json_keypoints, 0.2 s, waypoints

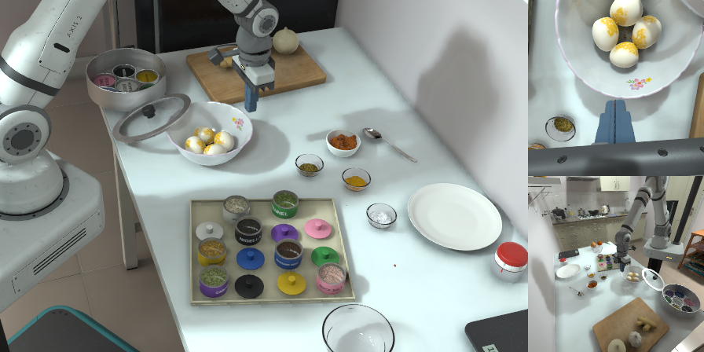R 551 -167 128, 1 0 -100, 46 89 0, 0. Base. Camera -519 -874 1086, 63 39 -67, 57 -82 7
{"arm": {"points": [549.7, -167.2, 247.5, 545.9, -175.9, 127.5, 555.1, -158.2, 127.5]}, "base": [0.0, 0.0, 0.000]}

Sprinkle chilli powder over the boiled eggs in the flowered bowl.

{"arm": {"points": [516.5, -125.3, 248.3, 512.3, -133.7, 128.2, 521.6, -115.9, 128.3]}, "base": [-0.2, 0.0, -0.001]}
